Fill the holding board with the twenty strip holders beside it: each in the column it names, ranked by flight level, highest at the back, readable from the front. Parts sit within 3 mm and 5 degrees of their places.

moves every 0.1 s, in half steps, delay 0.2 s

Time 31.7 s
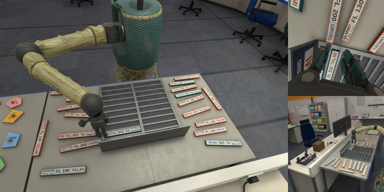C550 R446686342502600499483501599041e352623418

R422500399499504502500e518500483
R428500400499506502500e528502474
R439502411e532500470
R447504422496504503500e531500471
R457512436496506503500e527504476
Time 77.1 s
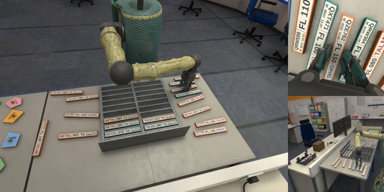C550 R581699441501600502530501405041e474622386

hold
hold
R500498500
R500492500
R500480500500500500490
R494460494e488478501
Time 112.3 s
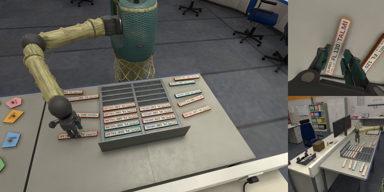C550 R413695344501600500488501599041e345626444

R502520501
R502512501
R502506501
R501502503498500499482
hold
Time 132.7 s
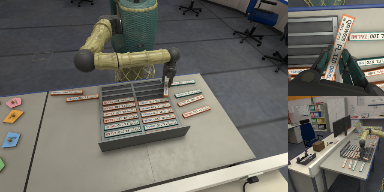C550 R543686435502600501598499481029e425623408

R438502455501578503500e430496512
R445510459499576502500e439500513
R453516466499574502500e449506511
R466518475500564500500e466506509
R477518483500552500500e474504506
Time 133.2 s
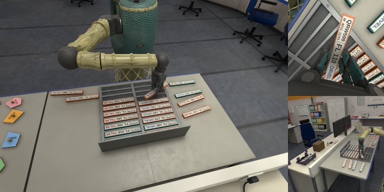C550 R525688422501600501560500420029e405622411

R487512491499534502500e489500503
R495506497499516502500e493502501
hold
hold
R502500501500500500500
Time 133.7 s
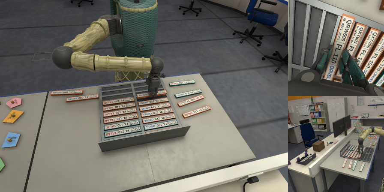C550 R519691418501600501522501402029e399624413

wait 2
R500508500
R500516500e500514500
R502522501e498520499
R502524501
R500518500
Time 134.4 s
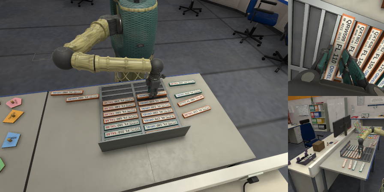C550 R519694418501600501521501402029e399625413

R500514500
R500508500
R500504500500500500510
R502502501500500500504
hold
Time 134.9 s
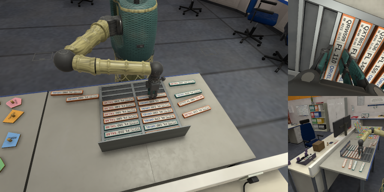C550 R519698418501600501521501402029e399628413

R500500500
hold
R500498500
hold
hold
hold
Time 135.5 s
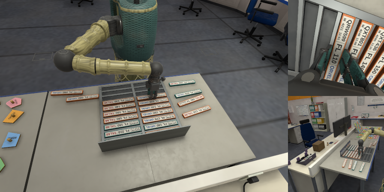C550 R520698418501600501521501402034e399628413

R500492500
R502482501
R508464498e504484500
R520452492e515484497
R542456484500498500500e539482491
R567468477500496500508e564482487
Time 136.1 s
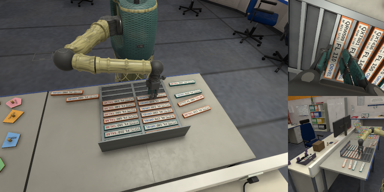C550 R520694417501600501521501402034e400626413

R590484467500494500500e586494483
R606494459500494500500e607500482
R614498457500494500500e614500486
R617500456498494499500e616502492
R618500457498494499500e617506497
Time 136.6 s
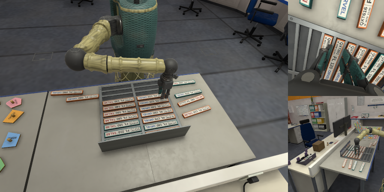C550 R540687410501600502525501403037e419623409

R617500456498494499500e612508503
R614502457496494498500e613506509
R610506459496494498500e611508514
R597512463498494499500e602516516
R583522467498494499500e588520518
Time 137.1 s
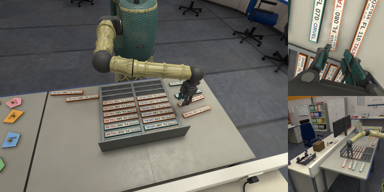C550 R572687397500600502531501405042e452624409

R562524474497496496500e563520513
R542522484497496496500
R523516492
R509508496
hold
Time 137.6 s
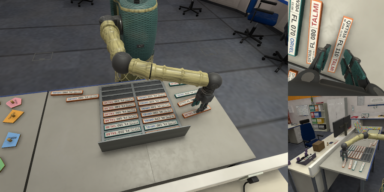C550 R592692390501600502535501406042e474629413

R500500500
hold
hold
R500508500
R500518500
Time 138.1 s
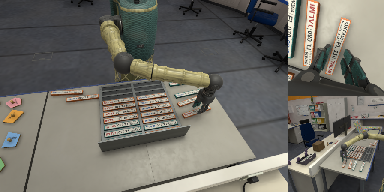C550 R593693389502600501536500407042e475629414

R500526500
R500526500
R499520502
R499514502e498512499
R500508500e503510499
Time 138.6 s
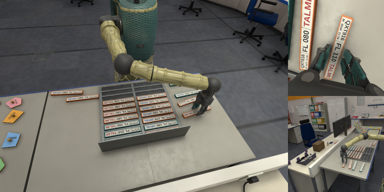C550 R593699389502600501536500407042e475631414

R500504500500498500481e503508499
hold
hold
hold
hold
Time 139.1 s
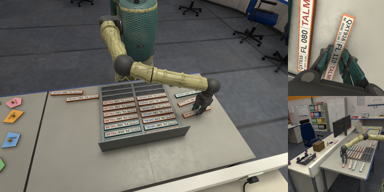C550 R593700389501600501537500407030e475633413

R500492500
R499480502500502500490
R492458502
R478442504e473470495
R450440509e443470488
R422452515500502500500e416468482
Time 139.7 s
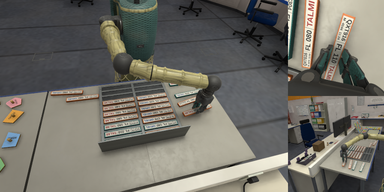C550 R592694390502600501536500407030e474630413

R394470520502504501500e390478480
R375486526502504501500e376488481
R365498528502504501500e366496487
R362502528504504502500e364498495
R361502530504504502500e362500503
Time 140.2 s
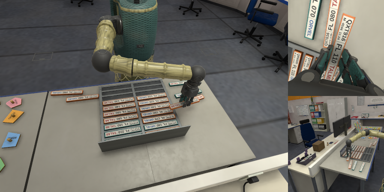C550 R566685395502600499533499406029e449623409

R361500530502504501500e365498511
R362500528502504501500e367498520
R362500528503504504500e368500527
R362500528503504504500e366504535
R362500528502504501500e367502545
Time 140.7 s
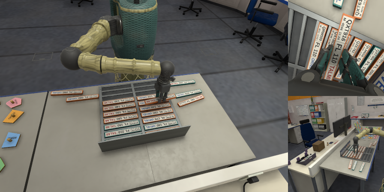C550 R532685402502600500530499405029e411622410

R361500530502504501500e367504554
R361500530502506501500e369510562
R365502528e375512569
R370506526501504503500e381512575
R383514524501504503500e395518573
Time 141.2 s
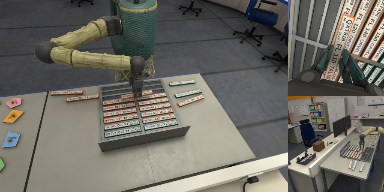C550 R490685410502600500525499403029e373624424

R403522521502504501500e415522566
R428526516502504501500
R451526510
R472518505501502503500
R487506502
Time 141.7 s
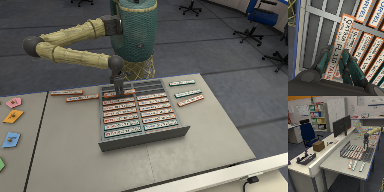C550 R464690415502600500522500402029e347628442

hold
R500500500
hold
hold
R502508501
R501516503
